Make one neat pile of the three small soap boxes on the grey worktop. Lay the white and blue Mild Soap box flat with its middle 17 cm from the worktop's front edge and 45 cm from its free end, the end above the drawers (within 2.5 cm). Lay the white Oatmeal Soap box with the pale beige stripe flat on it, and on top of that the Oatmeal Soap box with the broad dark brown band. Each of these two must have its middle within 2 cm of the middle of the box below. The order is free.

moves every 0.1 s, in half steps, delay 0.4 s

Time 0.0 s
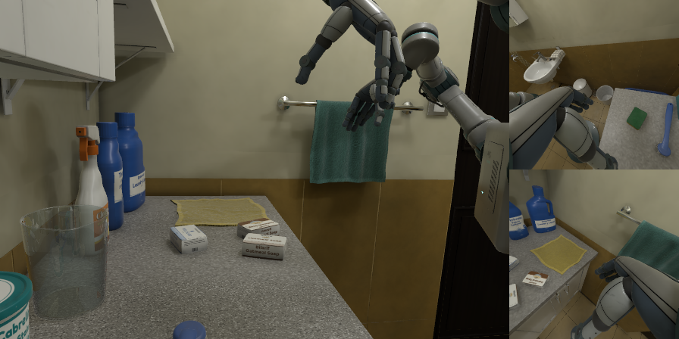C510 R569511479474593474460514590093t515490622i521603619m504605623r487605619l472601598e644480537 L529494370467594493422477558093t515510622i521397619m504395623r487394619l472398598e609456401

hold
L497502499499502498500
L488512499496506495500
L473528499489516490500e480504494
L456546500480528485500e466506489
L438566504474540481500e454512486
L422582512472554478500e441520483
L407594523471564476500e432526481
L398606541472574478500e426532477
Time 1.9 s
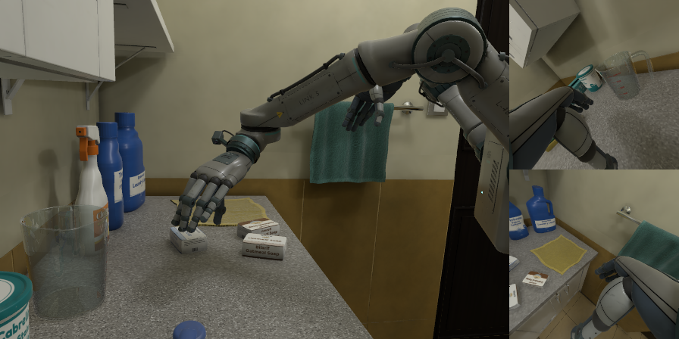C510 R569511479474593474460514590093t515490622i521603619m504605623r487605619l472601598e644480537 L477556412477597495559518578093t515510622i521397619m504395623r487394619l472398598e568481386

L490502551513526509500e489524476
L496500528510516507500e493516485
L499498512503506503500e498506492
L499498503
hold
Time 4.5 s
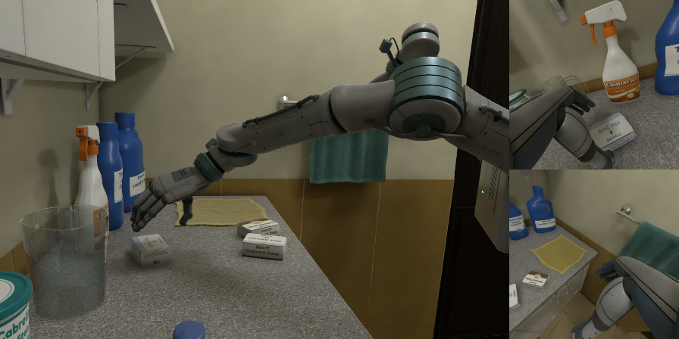C510 R570511479474593474460514590093t515490622i521603619m504605623r487605619l472601598e644480537 L453562428471593523587515548077t515499622i521407622m504406623r488406620l472406602e557502379

L493546503t498509501i500503500m500503500r500504500l500508502
Li500500499l500503501
Lt497506502i500499500l500504501
Lt498500502i500501500m500502500
Lt498495501i500505500m500504499
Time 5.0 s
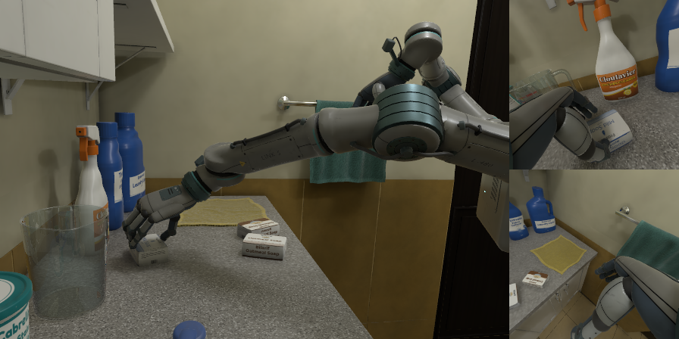C510 R571510479473593474460514590093t515490622i521603619m504605623r487605619l472601598e644480537 L450569429470592524587516547050t517486621i521419623m504421623r488420620l473414605e555507383

Lt498494501i500507500
Lt498493501i500508500m500506499r500504500l500505501
Lt498494501r500508500l500507501
L490534498m500507499
L491514500t496502502i500493500m500500501r500499501l500496499
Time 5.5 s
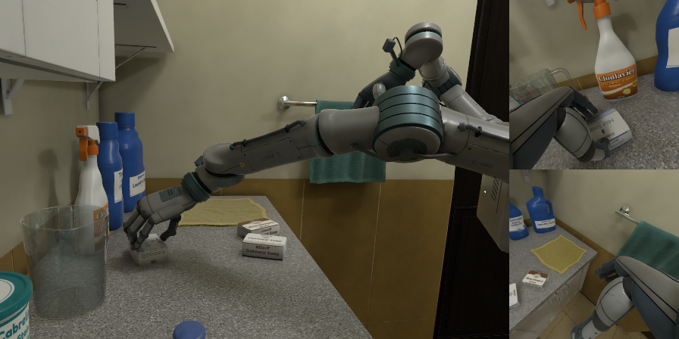C510 R571510479473593474460514590093t515490622i521603619m504605623r487605619l472601598e644480537 L450570430471592525587515547046t518484620i521422623m504423623r488421620l472420607e555507383

L492488497t496515503i500480500m500486501r500486501l500485497
L498452492t496522501i500472497m500476500r500480500l499479494
L509424482t498521500i500477497m500477499r500477499l500480493
L524440471t499514498
L526476466500502500500t500507499m500495499r500492499l500494497
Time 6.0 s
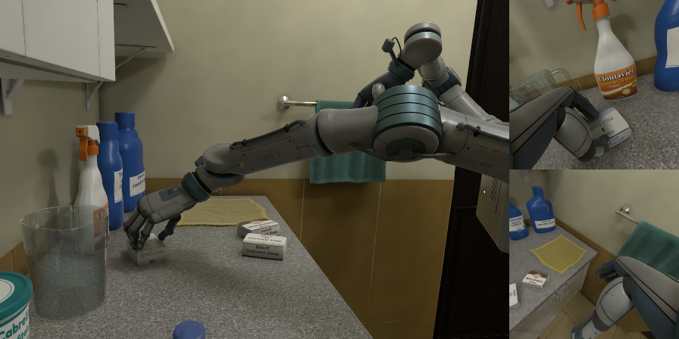C510 R570510479473593474460514590093t515490622i521603619m504605623r487605619l472601598e644480537 L450570430471593524587515547040t519482621i521428623m504424623r488424620l472426608e555507383

L513500476
L501506493t500501500
hold
hold
hold
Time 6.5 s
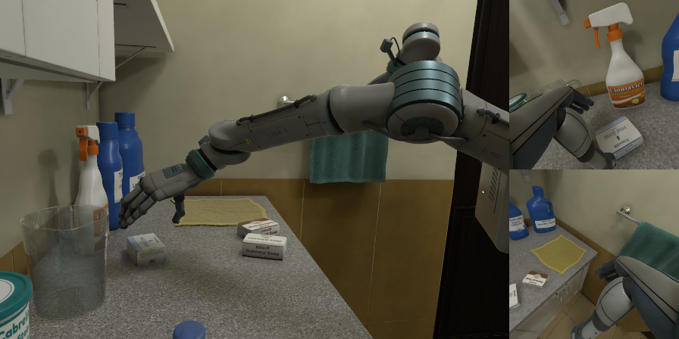C510 R570510479474593474460514590093t515490622i521603619m504605623r487605619l472601598e644480537 L454558423470593523587516547093t515507622i521399620m504398623r488398620l472401600e559499374

hold
L493518508t500487500i500511503m500512500r500511500l500509504
L485538520500498500500
L478556530500496500500t500488500i500511502m500512500r500510499l500508504
L478564532500496500500t500490500i500512501m500512500r500509499l500506502
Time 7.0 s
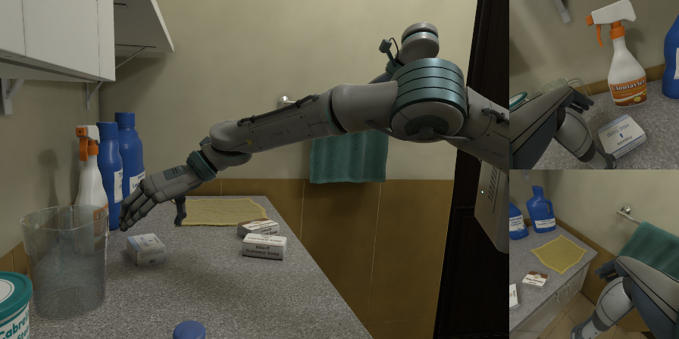C510 R570511479474593474460514590093t515490622i521603619m504605623r487605619l472601598e644480537 L454558423471593523587516547093t515507622i521399620m504398623r488397620l472401600e559499374

L483558525500496500500t500491500i500513500m500512500r500510500l500507502
L491540518i500507500m500510500r500512500l501508502
L495520509t500506500i500501500m500500499r500505500
Lt500499500i500504500m500500499r500506500l500506502
L499506503t500492500i500507501m500501500r500500499
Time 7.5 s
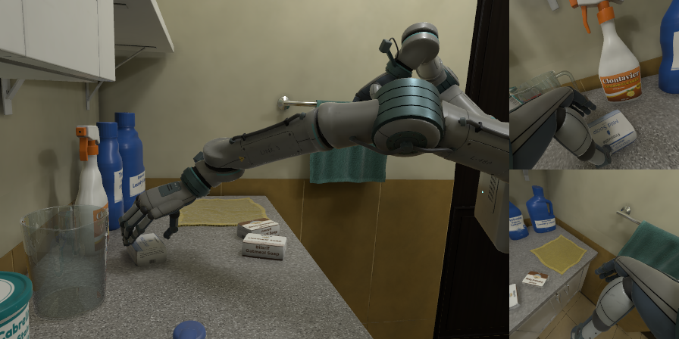C510 R569511479474593474460514590093t515490622i521603619m504605623r487605619l472601598e644480537 L449569429471593522586516549065t515493622i521413623m504412623r488410619l472410604e555506383

Lt500485499i500508500m500504500r500502500
Lt500487499m500503500r500502500l501499500
Lt500486498i499510499m500505499r500502500l501501500
Lr500502500
Li500511500l501501500
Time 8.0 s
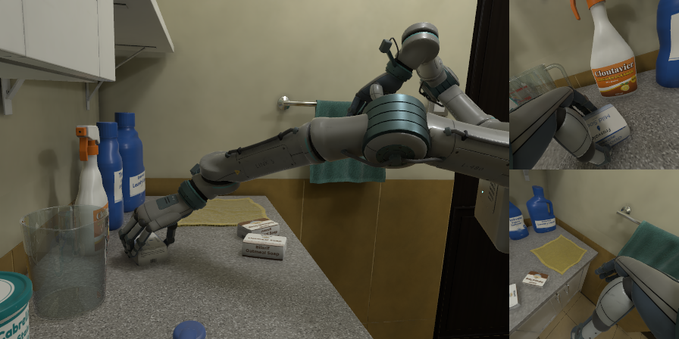C510 R569511479474593474460514590093t515490622i521603619m504605623r487605619l472601598e644480537 L448575431470593522585516550060t515493622i521418623m504418622r488420620l472419607e554510387

Lt499487498l501499500
hold
hold
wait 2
L497502499
Lt498487498l500501500
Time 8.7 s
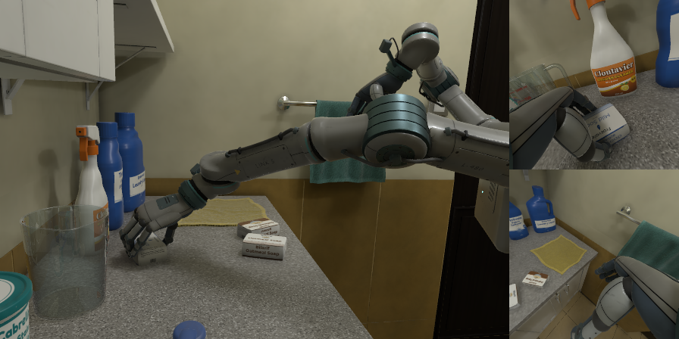C510 R569511479474593474460514590093t515490622i521603619m504605623r487605619l472601598e644480537 L448575431470593522585515550057t516491623i521418623m504419623r488420619l473418606e554510387

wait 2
L504480498t497487498l500498500
L512458492500502500500l500497499
L540450477500506500500
L571456458500510500500
L589474446500512500500
L597492442500514500500t500487498
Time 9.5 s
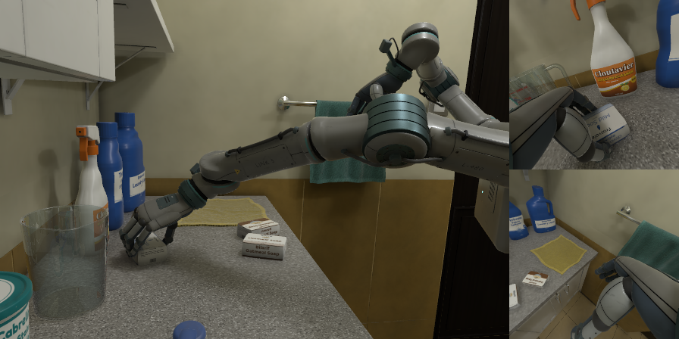C510 R569511479474593474460514590093t515490622i521603619m504605623r487605619l472601598e644480537 L448573431471593522585515550057t515491623i521418623m504419623r488420620l473418606e555509386

L597504444500514500500e554488387
L598508446501514497500
L598512446501514497500
L594516446499514498500t501487498
L579528457499512498500
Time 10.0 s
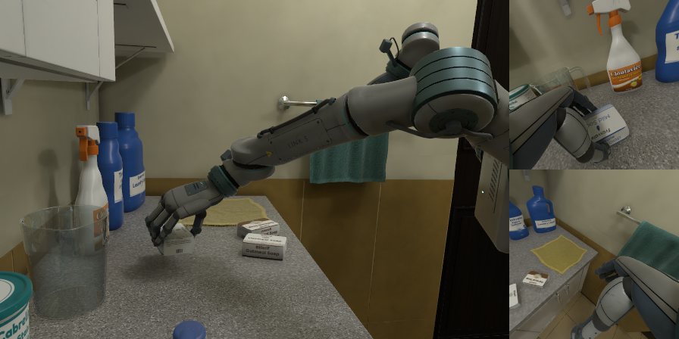C510 R570511479474593474460514590093t515490622i521603619m504605623r487605619l472601598e644480537 L467564420472593524589517542057t514491623i521418623m504419623r488419620l473415606e564496363

L560540468
L534540482500504500500
L511530495
L503516501499500498500
hold
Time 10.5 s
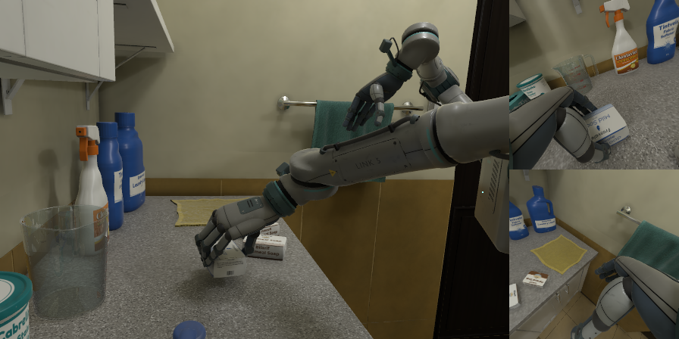C510 R570511479474593474460514590093t515490622i521603619m504605623r487605619l472601598e644480537 L492568406475593527594516531057t514491623i521418623m504419623r488419620l473415606e581502336

hold
hold
Lt501490499i499508500m500504500
L500502500t500497500i500503500m500501500r500501500
Lt500501500i500499500m500499500r500499500l500499500
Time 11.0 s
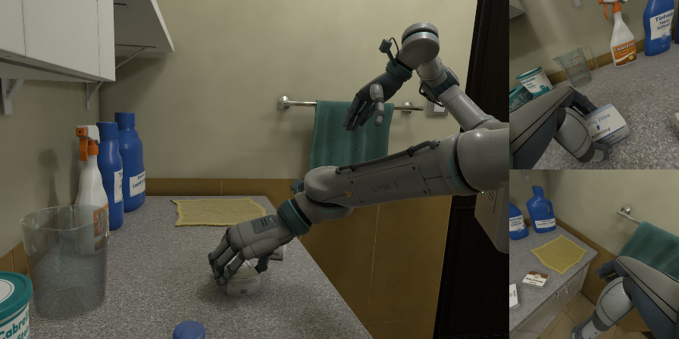C510 R570511479474593474460514590093t515490622i521603619m504605623r487605619l472601598e644480537 L496574403476593528594516530057t515491623i521418623m504419623r488419620l473415606e583506332

Lt500503500i500497500m500497500r500496500l500497499
Lt500505500i500495500m500495500r500494500l500495498
Lt500515499i500484497m500483500r500482500l499487495
Lt500515499i500484497m500482500r500482500
Lt500510499i500489497l499491496
Lr500494499
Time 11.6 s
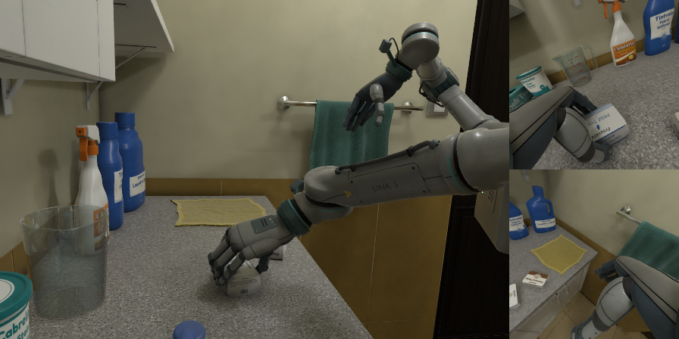C510 R569511479474593474460514590093t515490622i521603619m504605623r487605619l472601598e644480537 L496575403476593528594516530062t515493623i521415623m504416623r488417620l473414605e583506332

L500496500
L500478500t500499500r500499500e506504495
L502458504
L512444516502492499500
L521438530501482497500
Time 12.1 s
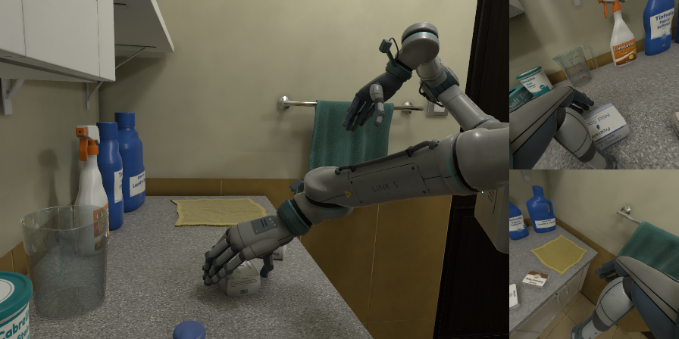C510 R569511479474593474460514590093t515490622i521603619m504605623r487605619l472601598e644480537 L496575403476593528594516530093t515508622i521399620m504398623r487398619l471401600e583506332

L525452535501474497500
L525472535500468496500
L522484534500464496500
L522488534500464496500
L523490536503466497500
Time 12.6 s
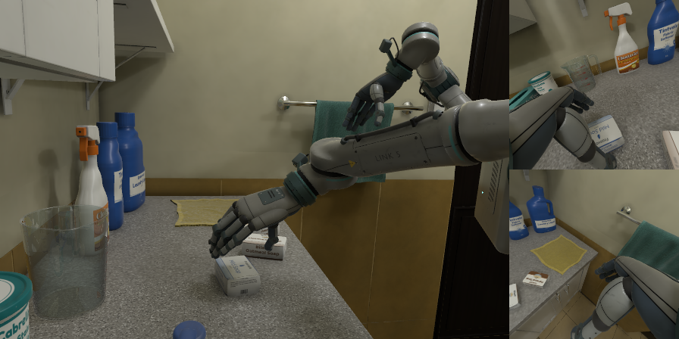C510 R569511479474593474460514590093t515490622i521603619m504605623r487605619l472601598e644480537 L499562408474593526591515538093t515507622i521399620m504398623r487397620l471401600e584501334

L526492537503464497500
L526494537502464495500
L524496537502464495500
L524498537503464497500
L526498537503464497500
